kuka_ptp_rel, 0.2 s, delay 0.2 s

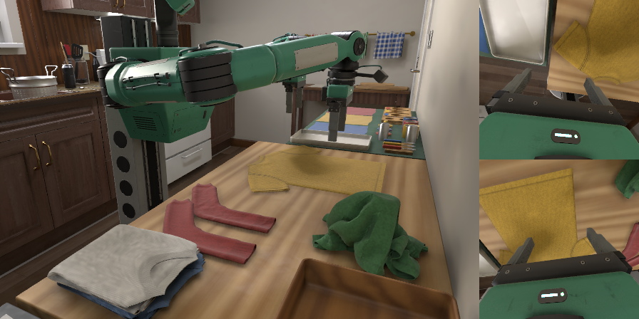R joints 97 24 -85 84 -85 98 -120, 642 -88 149, 0 0 -100, 0 -100 0, 110. L joints 115 54 -100 127 107 -89 72, 436 218 152, 0 0 -100, 0 -100 0, 110. Torso joints 500. Base. Camera 775 -951 352, -41 86 -32, 90 43 -1

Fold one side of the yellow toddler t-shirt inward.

R: PTP_REL {A1 0.06, A2 0.28, A3 -0.13, A4 -2.70, A5 -0.35, A6 0.15, A7 -3.01}
L: PTP_REL {A1 -0.25, A2 -6.54, A3 -0.44, A4 -1.64, A5 0.06, A6 2.41, A7 4.33}
